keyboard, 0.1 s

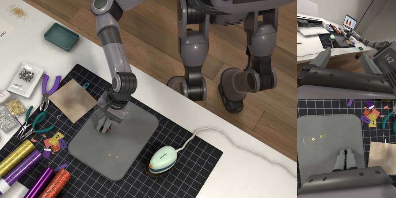R -66 1376 634, -32 91 -26, -87 -17 46, 9. L 592 1087 790, -94 21 -26, -31 -31 90, 94. Camera 1407, 5 88 47, 100 -6 0

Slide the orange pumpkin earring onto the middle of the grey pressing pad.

R> d2 s3
